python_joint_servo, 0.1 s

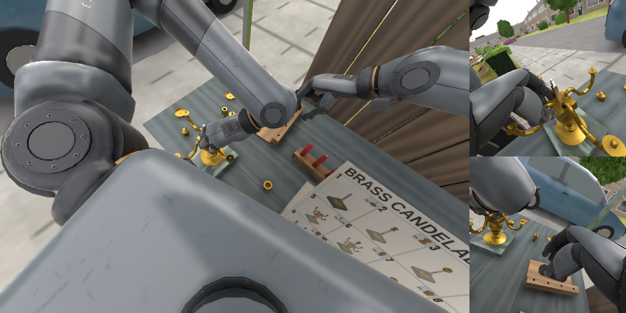R joints 98 70 -92 125 121 -30 -7, 459 14 233, -18 21 -96, 35 93 14, 17, tips 17 30 124, 25 64 125, 6 64 124, -13 40 67. L joints 98 60 -98 141 126 -104 -112, 279 207 175, 1 37 -93, 83 -52 -20, 17, tips 17 -30 123, 25 -63 125, 6 -63 125, -13 -41 64. Torso joints 592. Base. Head 30 65. Camera 102 30 584, 36 21 -91, 50 -87 0
right.servo_j([1.711, 1.217, -1.603, 2.181, 2.119, -0.523, -0.114])
right.gripper.move(0.017)
right.move_thumb(0.017, 0.030, 0.124)
right.move_index(0.025, 0.064, 0.125)
right.move_middle(0.006, 0.064, 0.124)
right.move_ring(-0.013, 0.040, 0.067)
left.servo_j([1.711, 1.056, -1.706, 2.467, 2.198, -1.817, -1.960])
left.gripper.move(0.017)
left.move_thumb(0.017, -0.030, 0.123)
left.move_index(0.025, -0.063, 0.125)
left.move_middle(0.006, -0.063, 0.125)
left.move_ring(-0.013, -0.041, 0.064)
torso.move(0.592)
base.move(0.000, 0.000, 0.000)
head.move(0.522, 1.143)

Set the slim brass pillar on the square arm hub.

right.servo_j([1.710, 1.218, -1.604, 2.182, 2.118, -0.521, -0.116])
right.move_ring(-0.013, 0.040, 0.066)
left.servo_j([1.776, 1.047, -1.708, 2.463, 2.261, -1.807, -1.965])
left.move_thumb(0.017, -0.030, 0.124)
left.move_index(0.025, -0.064, 0.125)
left.move_middle(0.006, -0.063, 0.124)
left.move_ring(-0.013, -0.041, 0.066)
head.move(0.519, 1.143)
